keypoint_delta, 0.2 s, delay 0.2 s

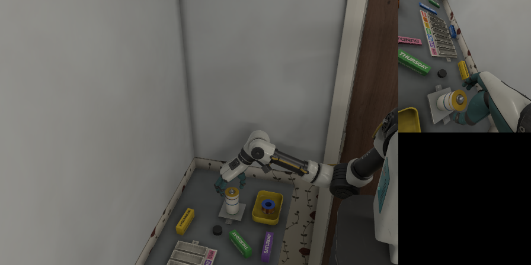R 52 1008 1064, -5 99 13, -94 0 -34, 66, tips 15 5 124, 24 86 126, 6 86 126, -10 42 59, -22 41 53. Base. Camera 1932, -4 57 82, 100 7 0

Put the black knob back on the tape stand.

R473477468497503492511502482t500501500i500500500m500501500r500499506l501498505 B500500500
